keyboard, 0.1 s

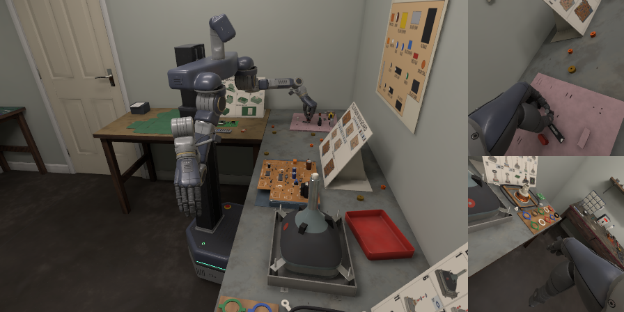R -149 523 717, 0 100 0, 14 0 -99, 96, tips 15 -12 123, 21 106 124, 4 106 125, -13 107 122, -28 104 102. L 456 640 1743, 0 100 0, -70 0 72, 1, tips 15 -36 124, 16 -60 125, 7 -45 62, -10 -42 56, -22 -42 51. Base. Camera 1443, -3 46 89, 100 6 0

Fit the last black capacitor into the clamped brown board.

L> x1
